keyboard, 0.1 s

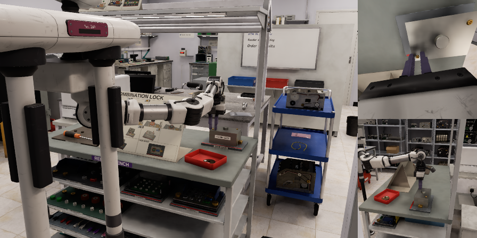R 176 420 1464, 0 100 0, 94 0 -34, 16. Base. Camera 514, 0 25 97, 100 -1 0

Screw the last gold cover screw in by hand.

> q13
